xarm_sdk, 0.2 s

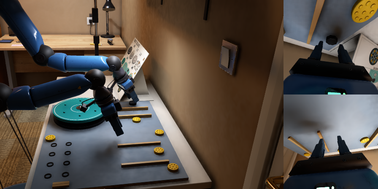R 567 -160 850, 39 0 -92, 0 100 0, 43. L 672 176 831, 46 18 -87, -37 93 0, 50. Base. Camera 474 -1076 1388, 18 90 -39, 98 -18 4
right.set_servo_cartesian([567.1, -159.7, 850.4, -180.0, 22.7, 179.9])
right.set_gripper_position(390)
left.set_servo_cartesian([672.4, 176.5, 831.3, -179.9, 29.9, -158.1])
left.set_gripper_position(456)
base.move(0.0, 0.0, 0.0)

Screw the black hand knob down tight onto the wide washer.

right.set_servo_cartesian([567.5, -159.5, 850.3, -180.0, 22.7, 179.9])
left.set_servo_cartesian([672.6, 176.5, 824.0, -179.9, 29.8, -158.2])
